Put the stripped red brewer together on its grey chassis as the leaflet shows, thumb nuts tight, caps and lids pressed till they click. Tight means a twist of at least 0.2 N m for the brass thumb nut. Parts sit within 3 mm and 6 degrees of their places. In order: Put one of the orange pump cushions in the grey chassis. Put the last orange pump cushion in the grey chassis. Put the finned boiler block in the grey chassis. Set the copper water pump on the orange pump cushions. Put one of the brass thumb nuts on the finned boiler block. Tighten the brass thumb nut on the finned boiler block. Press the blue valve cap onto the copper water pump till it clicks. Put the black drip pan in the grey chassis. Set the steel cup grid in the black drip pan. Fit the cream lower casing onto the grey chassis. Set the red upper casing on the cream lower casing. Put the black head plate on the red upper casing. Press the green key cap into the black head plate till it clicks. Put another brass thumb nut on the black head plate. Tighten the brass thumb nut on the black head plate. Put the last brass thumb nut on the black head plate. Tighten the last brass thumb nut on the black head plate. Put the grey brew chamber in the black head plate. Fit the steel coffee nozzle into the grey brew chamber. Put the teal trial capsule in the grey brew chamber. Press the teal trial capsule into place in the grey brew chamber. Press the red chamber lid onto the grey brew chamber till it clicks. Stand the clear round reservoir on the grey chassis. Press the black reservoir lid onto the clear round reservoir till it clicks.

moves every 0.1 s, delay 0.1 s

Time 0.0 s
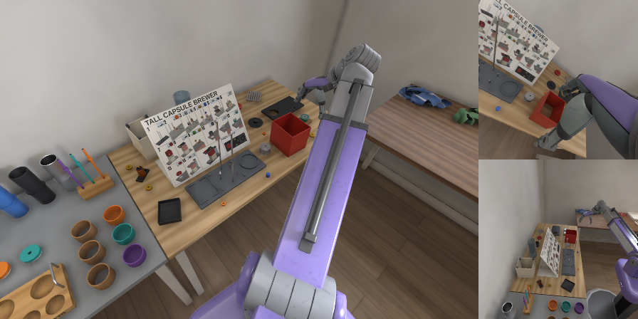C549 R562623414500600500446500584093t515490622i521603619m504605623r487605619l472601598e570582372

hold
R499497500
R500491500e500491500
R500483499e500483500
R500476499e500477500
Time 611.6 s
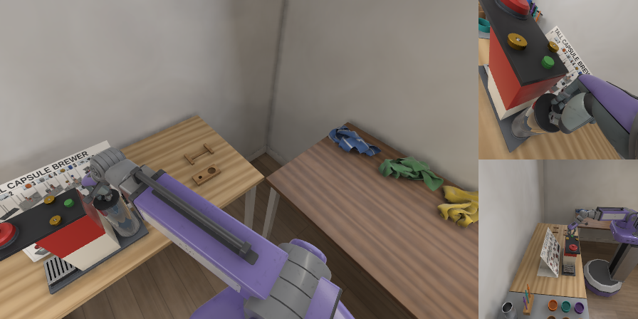C549 R392665352499600500408499538013t516533622i524560622m506561623r492528565l483531556e440617330

R501501500t500499500m500501500r499500500
R501500500t499499500r499500500
Ri499500500m500501500r500500499
R501499500t499499499r500500499
R501496500t500495499i500504500m500505499r501500500l500500501
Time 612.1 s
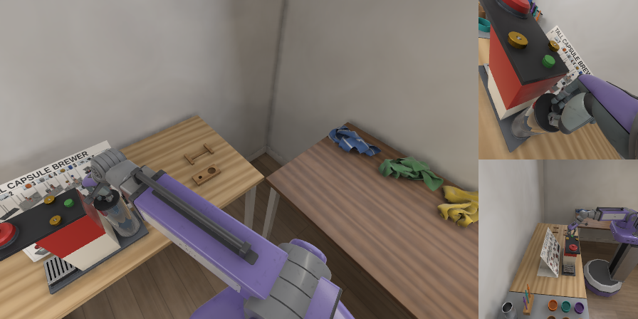C549 R392666352499600500408499538017t516531622i524563623m506563623r492528565l483531556e440617331

R502493500t499492500i500509500m500509499r500500504l500500502
R503485501t500491501i500511500m500511500r500502509l500500508
R505477502t500491501i500511500m500510501l500501510
R513472508t500491500i500509500m500509500r499502507l500501509
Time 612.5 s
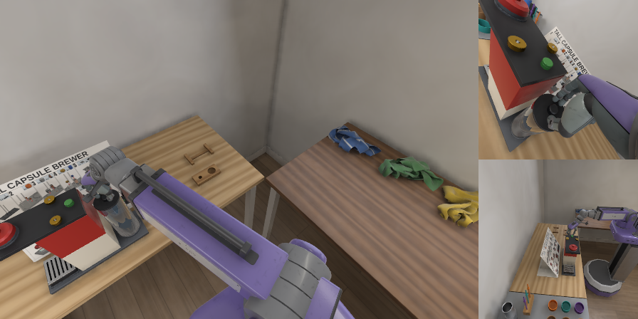C549 R392661352499600500408499538036t515522622i524573623m506573623r492529572l483531562e441613331

R524473515t500494500m500505500r499501503l499501506
R530476519r500501503
R531481519
R527486517l500501502
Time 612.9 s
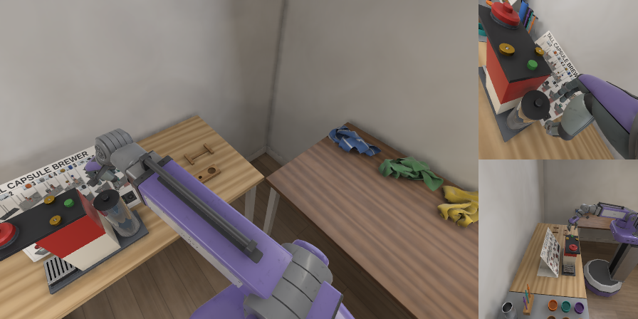C549 R402651358499600500408499538050t515515622i524580623m506580623r491531577l482532569e450605336

R521490513
R511494507
hold
R501500500
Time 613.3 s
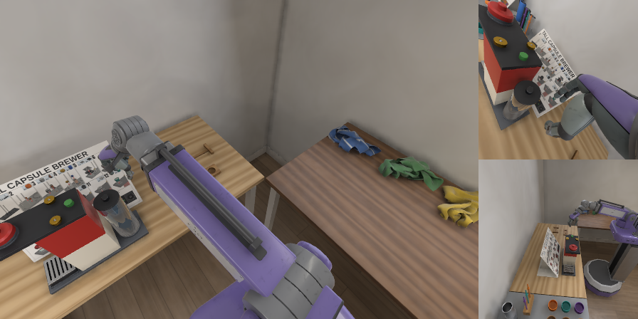C549 R409647362499600500408499538050t515515622i524580623m506580623r492531578l482533570e455603339

hold
hold
hold
hold
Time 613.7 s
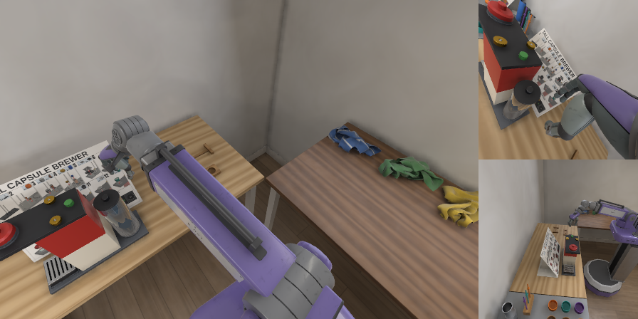C549 R409648362499600500408499538050t515515622i524580623m506580623r492531578l482533570e455603338

hold
hold
hold
hold
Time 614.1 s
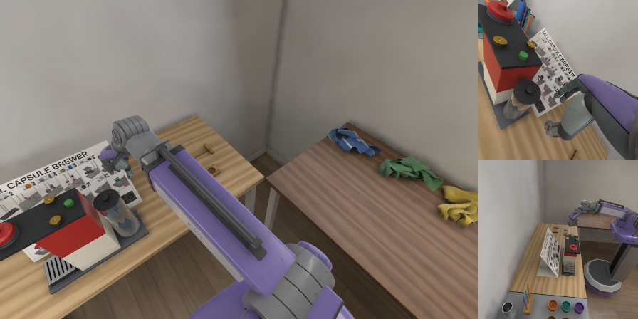C549 R409648362499600500408499538050t515515622i524580623m506580623r492531578l482533570e455603338

hold
hold
hold
hold
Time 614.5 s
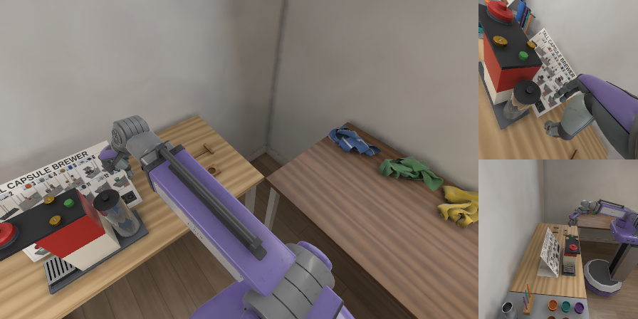C549 R409648362499600500408499538050t515515622i524580623m506580623r492531578l482533570e455603338

done
